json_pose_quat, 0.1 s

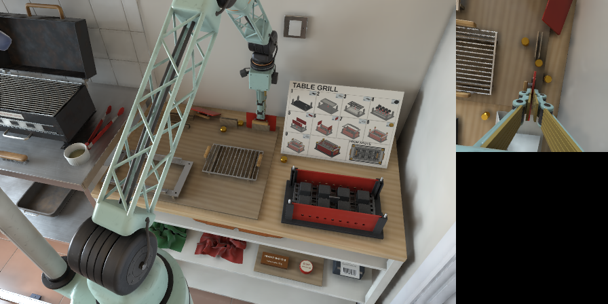R 893 -25 101, 0 0 -100, 99 16 0, 4. Base. Camera -176 -402 1054, 61 32 -72, 41 -91 -5
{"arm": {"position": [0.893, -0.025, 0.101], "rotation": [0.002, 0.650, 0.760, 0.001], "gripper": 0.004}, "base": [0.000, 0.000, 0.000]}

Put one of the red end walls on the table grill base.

{"arm": {"position": [0.892, -0.026, 0.114], "gripper": 0.000}}
